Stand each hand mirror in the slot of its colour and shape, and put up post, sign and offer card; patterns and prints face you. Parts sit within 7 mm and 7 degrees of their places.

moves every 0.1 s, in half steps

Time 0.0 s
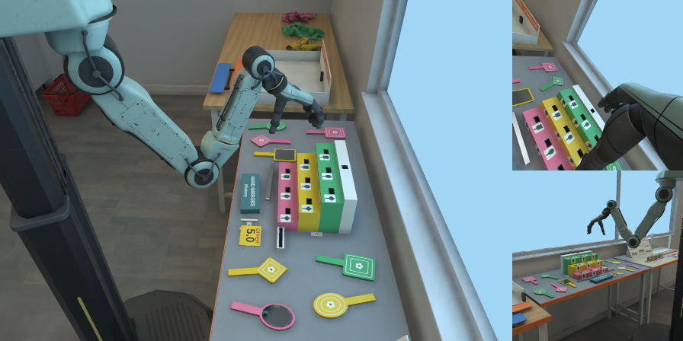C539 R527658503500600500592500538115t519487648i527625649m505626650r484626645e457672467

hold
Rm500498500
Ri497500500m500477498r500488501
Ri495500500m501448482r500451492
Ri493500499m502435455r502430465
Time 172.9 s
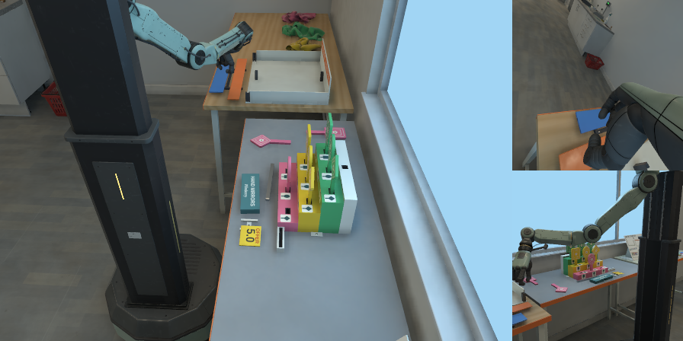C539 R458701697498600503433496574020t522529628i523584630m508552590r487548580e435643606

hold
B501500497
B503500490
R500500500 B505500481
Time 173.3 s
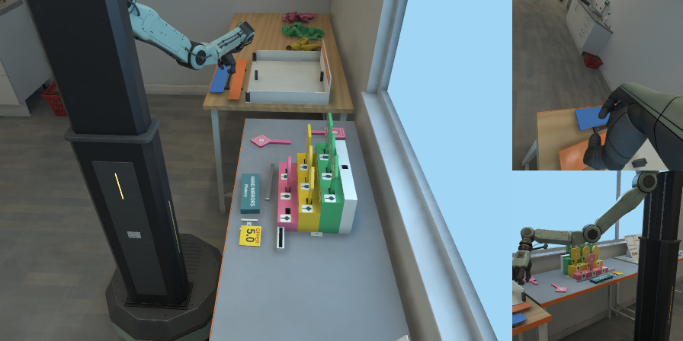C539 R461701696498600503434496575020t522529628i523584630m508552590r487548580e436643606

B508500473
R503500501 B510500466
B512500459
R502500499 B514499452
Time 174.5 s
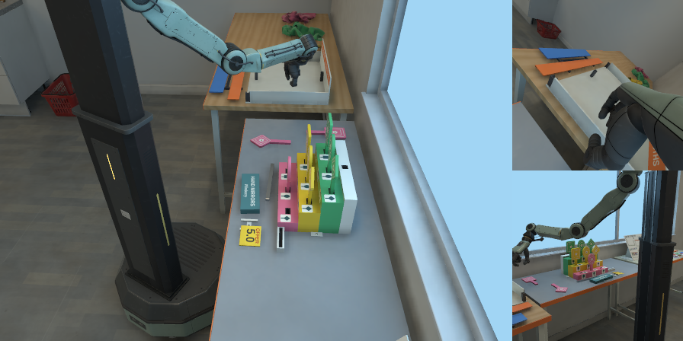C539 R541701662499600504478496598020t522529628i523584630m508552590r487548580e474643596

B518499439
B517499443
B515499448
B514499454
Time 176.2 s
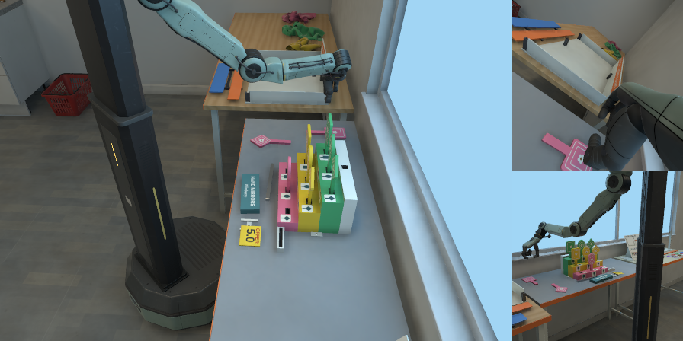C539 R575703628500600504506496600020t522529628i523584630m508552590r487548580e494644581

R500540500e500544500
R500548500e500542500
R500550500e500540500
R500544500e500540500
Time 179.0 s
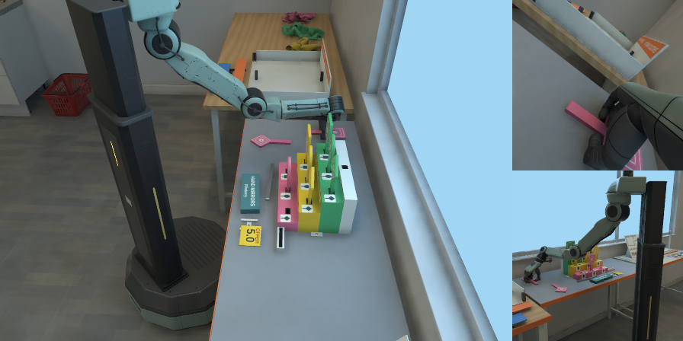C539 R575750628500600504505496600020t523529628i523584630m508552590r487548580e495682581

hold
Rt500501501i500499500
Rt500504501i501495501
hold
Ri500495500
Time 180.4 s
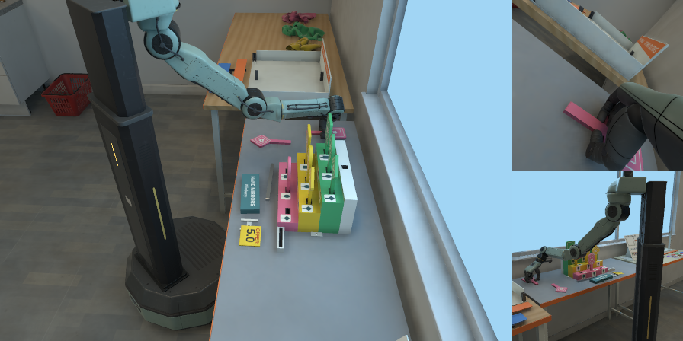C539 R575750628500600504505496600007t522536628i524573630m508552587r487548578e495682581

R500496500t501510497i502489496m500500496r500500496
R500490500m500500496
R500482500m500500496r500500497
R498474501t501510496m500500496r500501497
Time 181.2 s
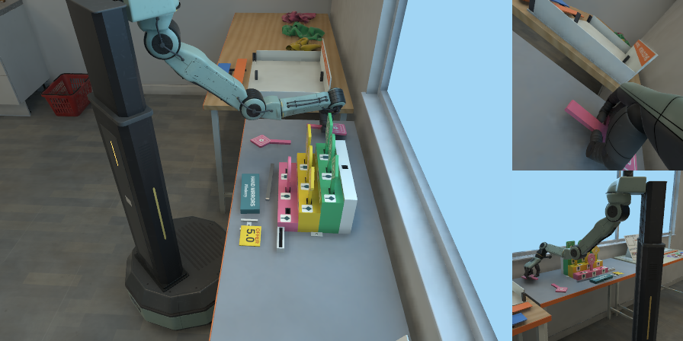C539 R575741628500600504505496600006t522536629i524572631m508552578r487550570e494683581

hold
hold
R500484500m500501499r500501499
R500468496501500497500
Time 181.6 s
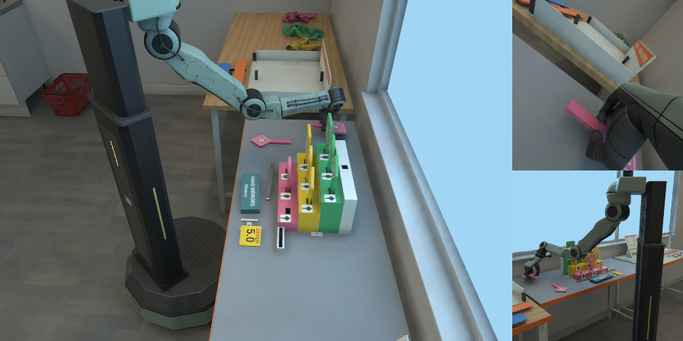C539 R575739628500600504505496600007t522537629i524572631m508553576r487551568e494683581

R495458485504498489500
R485454472504494480500
R476458463504492476500
R471468456504492471500
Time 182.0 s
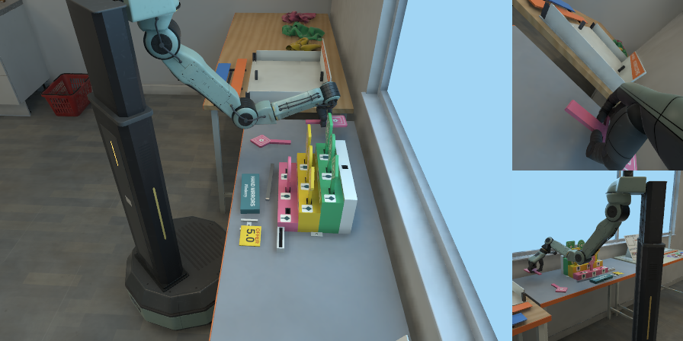C539 R572730621516598507500493600007t522537629i524572631m508554576r487551568e486691577

R465476452505492469500
R459478449505492467500
R452478445505492467500
R450478444505492467500
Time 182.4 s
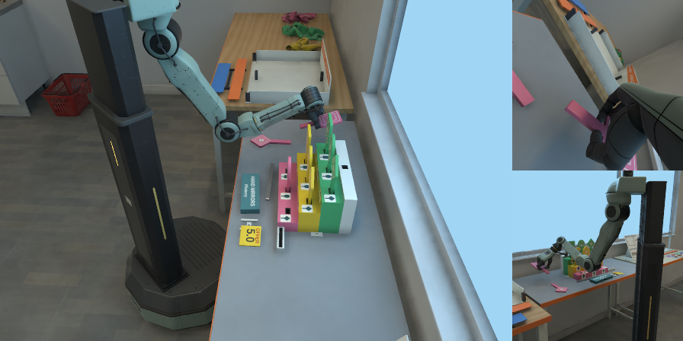C539 R563724610540591513492490599007t522537629i524572631m508554576r487551568e470702570

R447478443504494465500
R446476441504496465500
R444474440504496465500
R443476438502498466500
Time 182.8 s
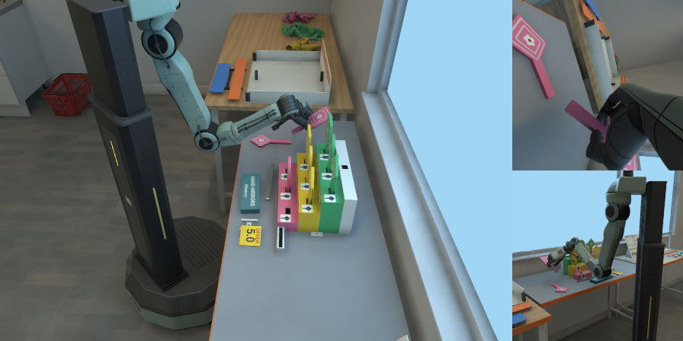C539 R552718597562576517486490598007t522537629i524572631m508554576r487551568e450711565

R442478437501498464500
R439478436501498464500
R439480436499500465500
R442482437498502463500
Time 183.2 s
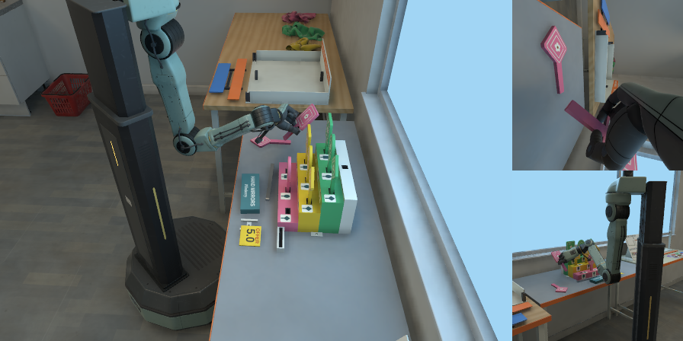C539 R539712583580557518483494598007t522537629i524572631m508554576r487551568e430715565

R449482438498504463500
R459484435497506464500
R471488432497508466500
R483492426500512467500
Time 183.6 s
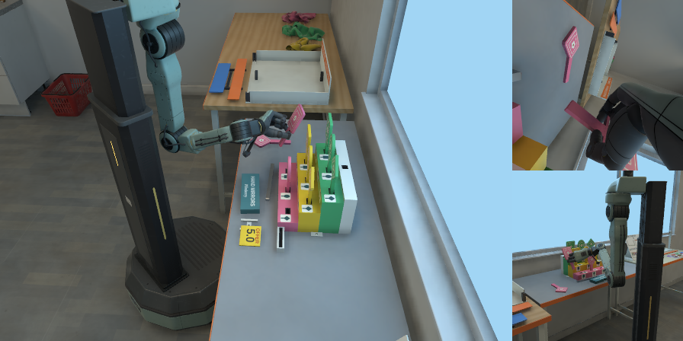C539 R531707568593533513486499599007t522537629i524572631m508554576r487551568e416715570

R495500418502516466500
R505512410503518468500
R512526411503518474500
R515542427502516481500
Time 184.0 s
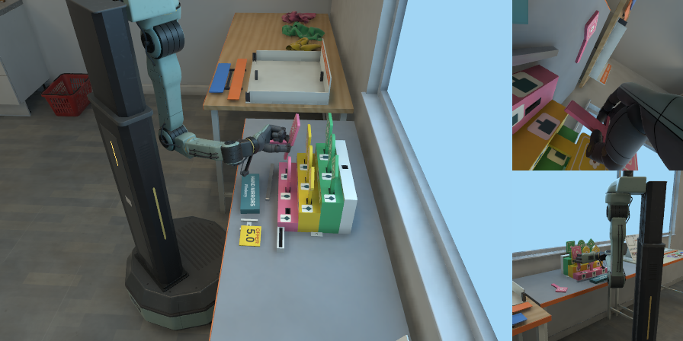C539 R532710550599512502498498600007t522537629i524572631m508554576r487551568e414715573

R512546450501512488500
R508538474501508493500
R505524491
R502512499
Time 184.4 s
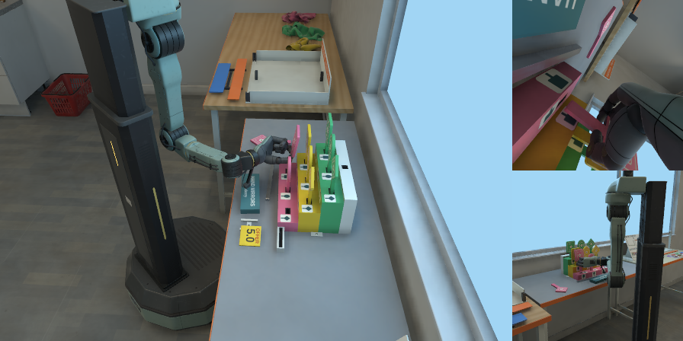C539 R534716544600507498502497600007t522537629i524572631m508554576r487551568e415715573

hold
hold
hold
R500506500500498504500
R500514500501498506500
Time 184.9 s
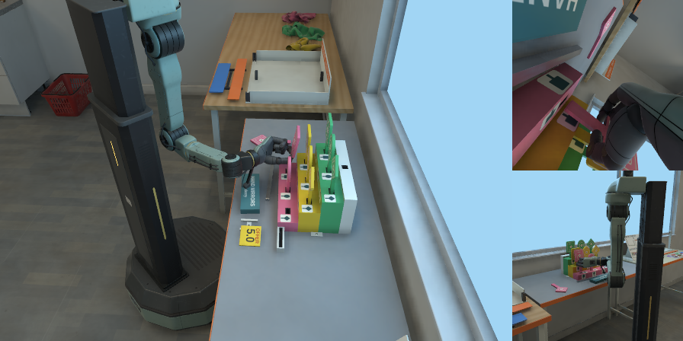C539 R534717545600509499502498600007t522537629i524572631m508554576r487551568e415715573

R500518500500498504500
R501520502
R500512500
hold
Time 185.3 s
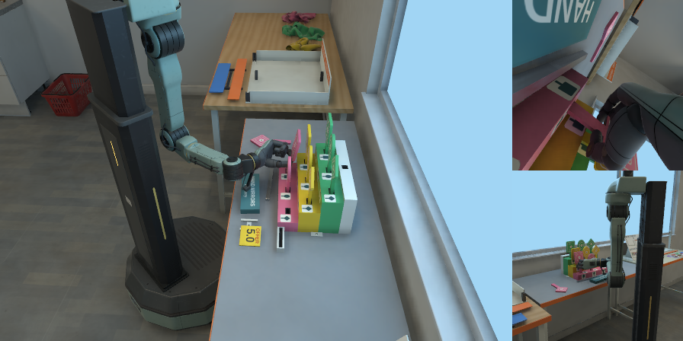C539 R534721545599510499501498600007t522537629i524572631m508554576r487551568e415715573

hold
hold
R496506502501500502500
R493514503502500504500
R490516502501500506500
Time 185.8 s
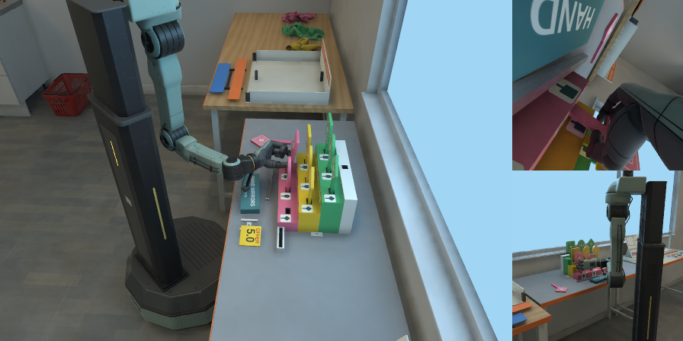C539 R533723545599512500501497600007t522537629i524572631m508554576r487551568e415715573

R489514501500500509500
R489514501501500511500
R491512500501500511500
R493512499501500511500
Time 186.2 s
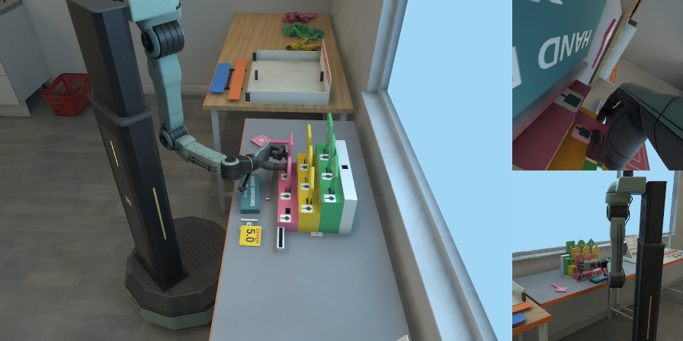C539 R531726545598519499501497600007t522537629i524572631m508554576r487551568e414715574

R497512499500500509500t501507497i501492496
R500508500500500509500t500503499i500497499
R500506500502500508500t500499500i500501500
R500502500501500506500
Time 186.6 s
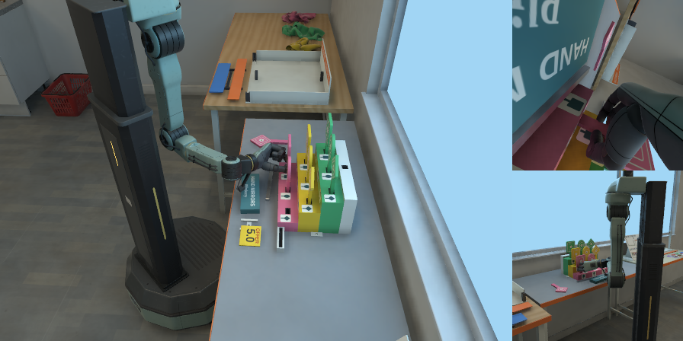C539 R531728545597525500501497600008t522536629i524573631m508554576r487551568e414715574

Ri500499500
R492496502i500499500
R483494501t500498500i500501500
R476494500t500494501i500506499m500500501r500499501
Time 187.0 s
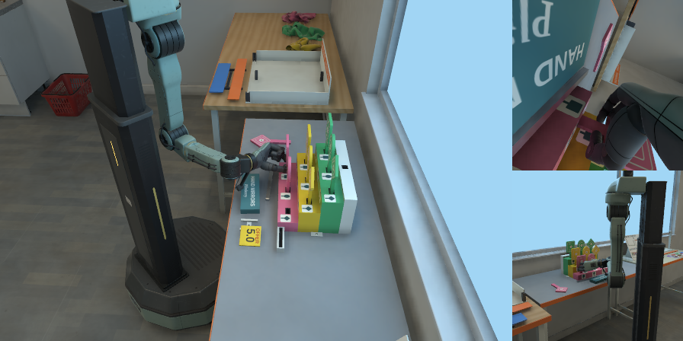C539 R529728545596527500501497600010t522535629i524574632m508554576r487551568e414715574

R476494500t500491501i499511499m500499507r500498506
R485496500t500495500i499508499r500497508
Rt500499499m500500507r500498508
Rt500502499m500500507r500499506
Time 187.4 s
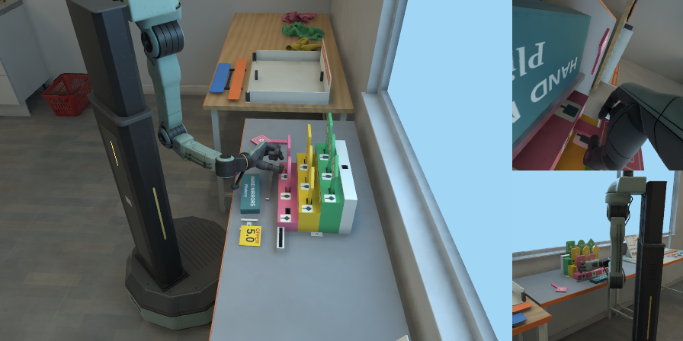C539 R525727545596527500501497600021t522528629i523583630m508553583r487548575e412715576

Rm500500506r500500504
Rm500500505
hold
hold
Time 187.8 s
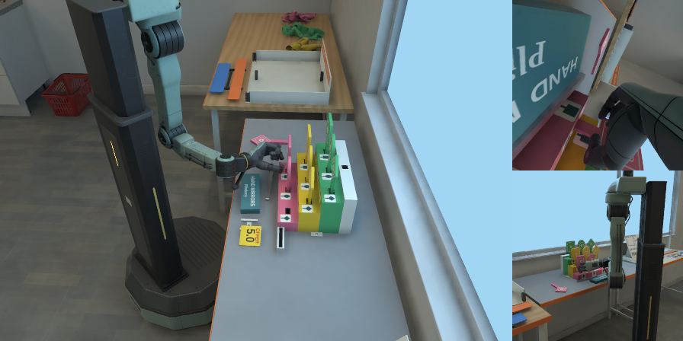C539 R525727545596527500501497600019t522529629i523583630m508553589r487548579e412715576

hold
hold
hold
R485496500t500499500i500501500
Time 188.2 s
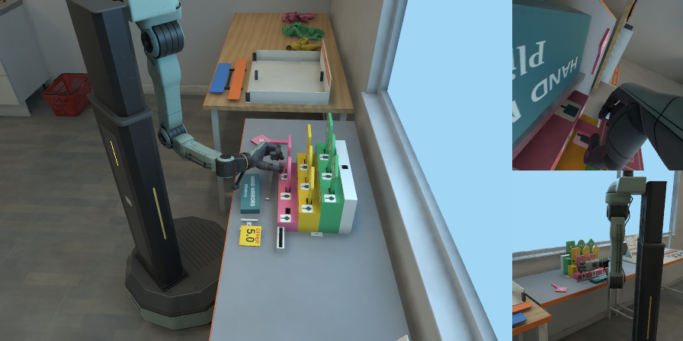C539 R525727545596527500501497600019t522529628i523583630m508553589r487548579e412715576

R469492505501500502500
R466488522501498513500
R472486544501494526500
R495490560502494532500
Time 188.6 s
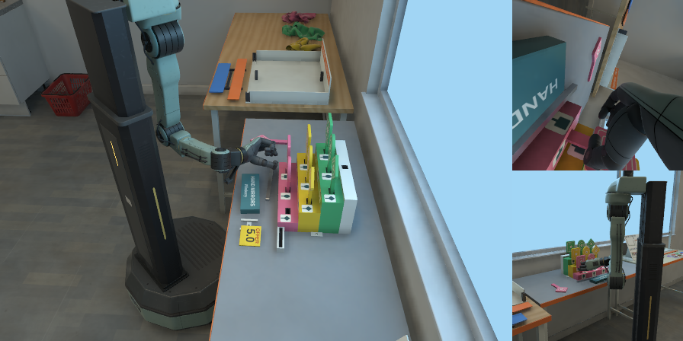C539 R519725550593536502500496600021t522529628i523584630m508553589r487548579e409714580

R515496570501496535500
R521498578501498535500
R518498582502498532500
R513500584503498530500
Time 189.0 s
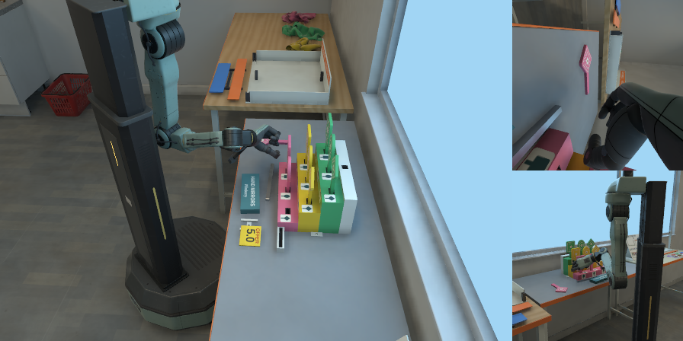C539 R522726567581559503500496600021t522529628i523584630m508553589r487548579e408714575

R507502587503500530500
R504504589503500530500
R500506590502500528500
R495508590500502529500
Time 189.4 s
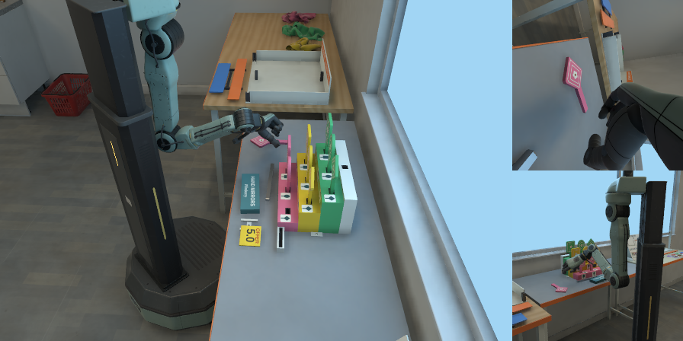C539 R522727586565576502502495600021t522529628i523584630m508553589r487548579e410715570

R494512591501502530500
R495518593501502530500
R496532581501504526500
R495548562503502521500
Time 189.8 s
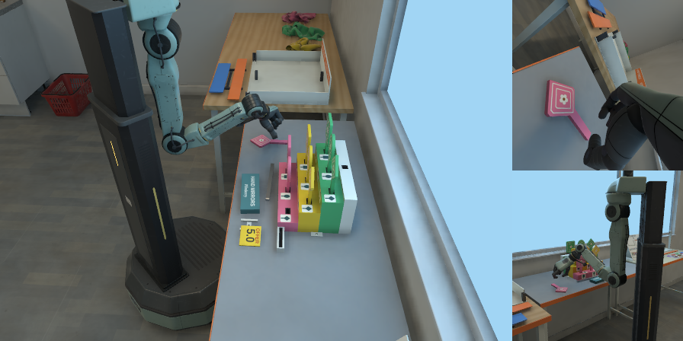C539 R520732605547588499506497600021t522529628i523584630m508553589r487548579e417715568

R494548536501500513500
R497536512
R499522503
hold
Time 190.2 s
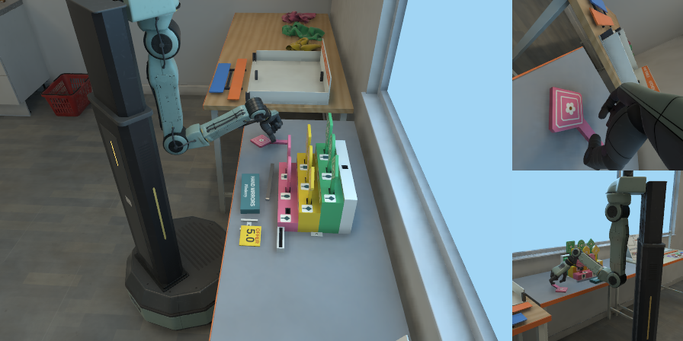C539 R519741610542591499507498600021t522529628i523584630m508553589r487548579e417715567

hold
R500514500502500499500
R502528499502502499500
R502532499
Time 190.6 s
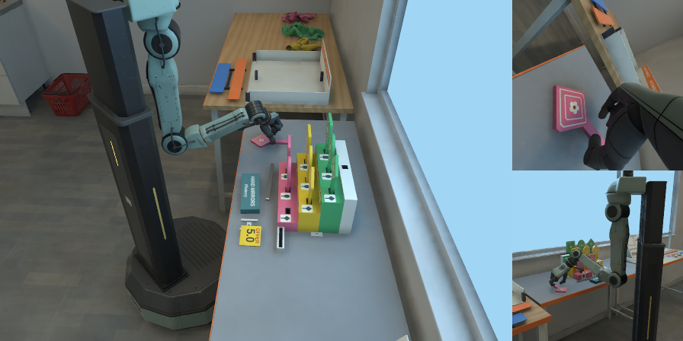C539 R519744610542591500507497600021t522529628i523584630m508553589r487548579e416715567

R502528499
R500522500
R500514500
R498508501
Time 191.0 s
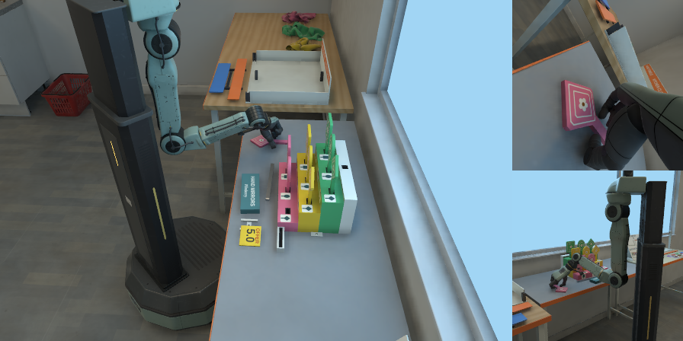C539 R519749610542591500507496600021t522529628i523584630m508553589r487548579e415715567

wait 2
Rt501501501i500499501
Rt501504501i501495501
R500504500
Rt501504500i501495500
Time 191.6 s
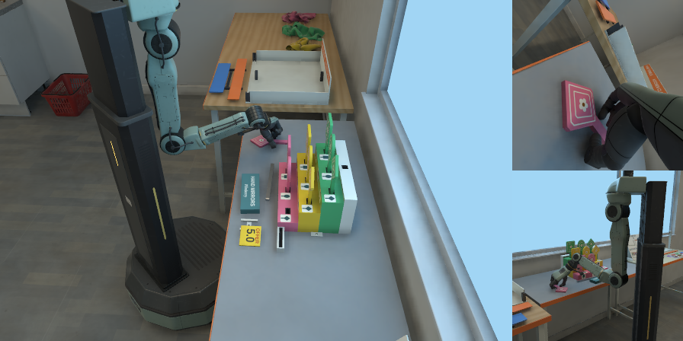C539 R519749610543590500507496600016t522531629i523581631m508553589r487548579e415715567

Ri500495500
Rt500502500i500495500
Rt500502500i500495500
Rt500503500i500495500
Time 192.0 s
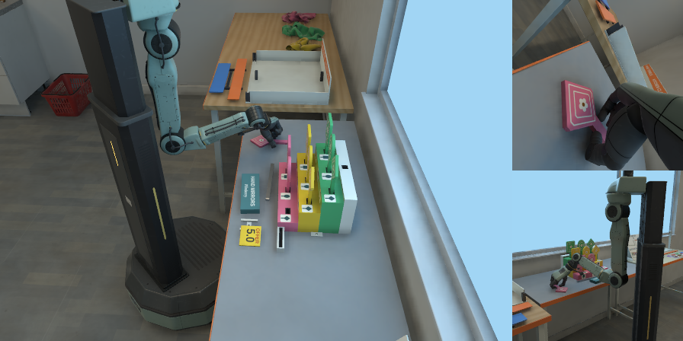C539 R519749610543590500507496600011t522534628i524576630m508553589r487548579e415715567

Rt500503500i500495500
Rt500501500i500500501
Rt501502499i501497499m500500499
Rt501506497i501494497m500499496r500500497
R500504500t501509496i502490495r500500496
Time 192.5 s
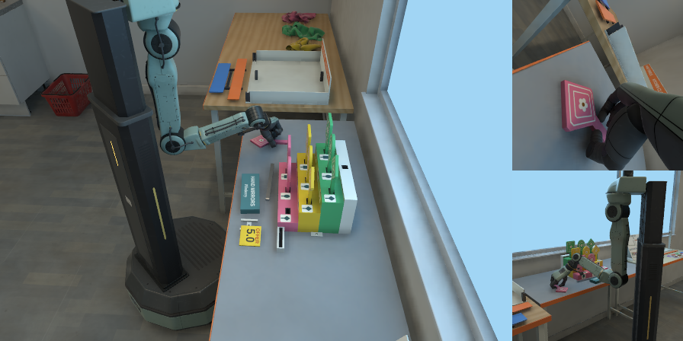C539 R519749610542591500507496600007t522537628i524573630m508552587r487548578e415715567

R500498500m500500496
R500490500t501510497i502490496m500500496r500500497
R500480500t500508497i501491497m500500496r500500497
R499474498t500505498i500494498m500500496r500500497
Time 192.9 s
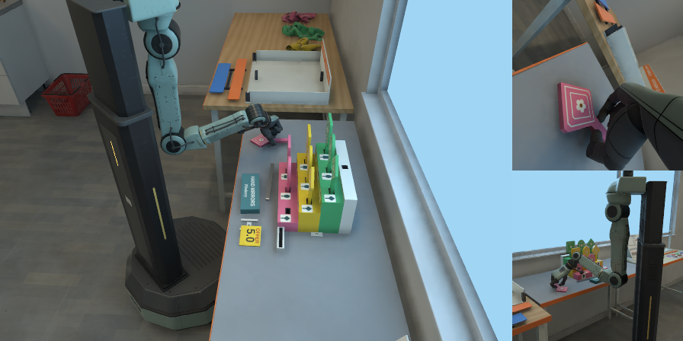C539 R519746610542591500507496600007t522537628i524573630m508552582r487548573e415715567

R500468500t500504498i500496498m500500496r500501497
R500466500m500500496r500501497
R500478500t501505498i501494497m500500496r500501497
R500492500t501506498i501493497m500501497r500501497
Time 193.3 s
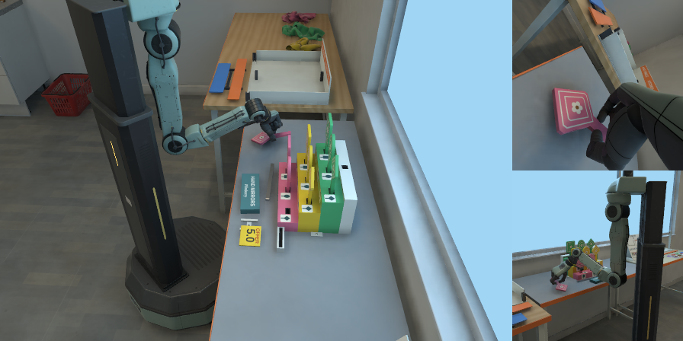C539 R519741610542591500507497600007t522537628i524573630m508552577r487550570e417715567

Rt501507497i501492496
R500500500t501508497i502491496m500501499r500501498
Rt501509496i502490495r500502499
Rt501510496
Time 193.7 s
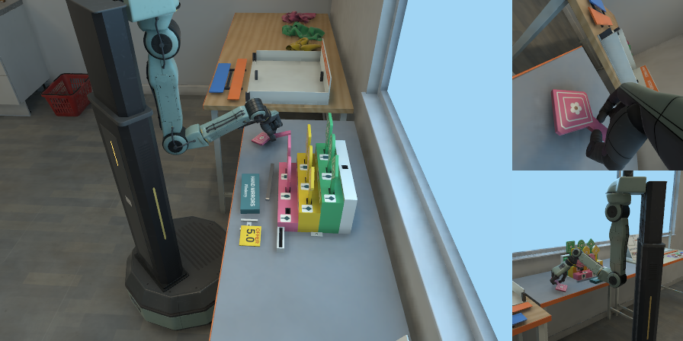C539 R519740610542591500507497600007t522537628i524573630m508554576r487551567e417715567

R500492500501500502500t501511496i502489495
R501476497503502501500
R499462487505508502500
R495454471511518504500
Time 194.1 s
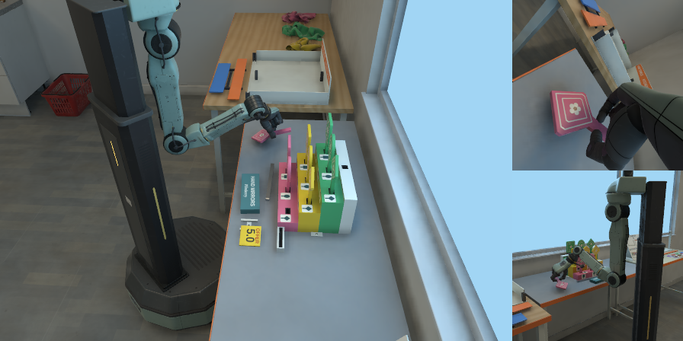C539 R519734608541591501512493599007t522537629i524573631m508554576r487552567e418715568

R492456459516528506500
R491466456519532507500
R491472456518532505500
R491476458520530504500
